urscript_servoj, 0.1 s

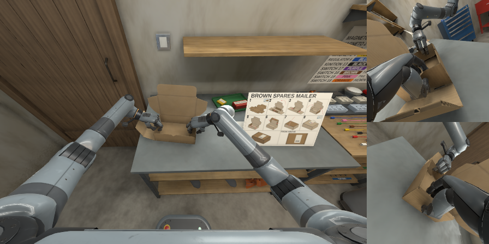R joints 24 29 -28 100 62 -68 -49, 567 -67 853, 19 9 -98, 14 98 12, 23, tips 18 29 122, 26 70 124, 6 69 124, -13 41 62. L joints 43 34 -29 56 108 -84 -80, 591 151 834, -14 -37 -92, -2 93 -38, 0, tips 15 -40 104, 25 -54 110, 6 -45 63, -14 -43 55. Torso joints 669. Base. Head 0 48. Camera 125 -1 1422, 67 0 -74, 0 -100 0
servoj([0.4187, 0.5055, -0.4849, 1.7540, 1.0886, -1.1817, -0.8476]) # right
rq_move(193) # right
set_thumb([0.018, 0.029, 0.122]) # right
set_index([0.026, 0.070, 0.124]) # right
set_middle([0.006, 0.069, 0.124]) # right
set_ring([-0.013, 0.041, 0.062]) # right
servoj([0.7554, 0.5912, -0.5121, 0.9713, 1.8818, -1.4579, -1.3987]) # left
rq_move(255) # left
set_thumb([0.015, -0.040, 0.104]) # left
set_index([0.025, -0.054, 0.110]) # left
set_middle([0.006, -0.045, 0.063]) # left
set_ring([-0.014, -0.043, 0.055]) # left
set_torso([0.669])
set_base([0.000, 0.000, 0.0000])
set_head([0.0015, 0.8368])

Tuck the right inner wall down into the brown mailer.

servoj([0.4153, 0.4982, -0.4943, 1.7216, 1.0889, -1.1647, -0.8709]) # right
rq_move(202) # right
set_thumb([0.018, 0.030, 0.122]) # right
set_index([0.026, 0.066, 0.124]) # right
set_middle([0.006, 0.066, 0.124]) # right
servoj([0.7716, 0.5653, -0.5203, 0.8859, 1.8764, -1.4792, -1.4278]) # left
set_thumb([0.018, -0.046, 0.103]) # left
set_index([0.024, -0.042, 0.102]) # left
set_ring([-0.013, -0.043, 0.056]) # left
set_torso([0.668])
set_base([0.000, 0.000, -0.0002])
